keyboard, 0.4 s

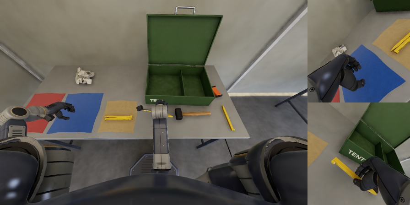R 32 604 318, 0 100 0, 17 0 98, 9, tips 15 33 124, 21 57 125, 4 56 125, -13 53 121, -28 53 109. L -526 583 287, 0 100 0, -17 0 -98, 33, tips 15 -23 124, 21 -71 125, 4 -71 125, -13 -72 122, -28 -73 109. Base. Head 0 57. Camera 705, 0 84 54, 100 0 0

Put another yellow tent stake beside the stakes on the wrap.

R> a1 f15 s19 q4 x9 L> x1
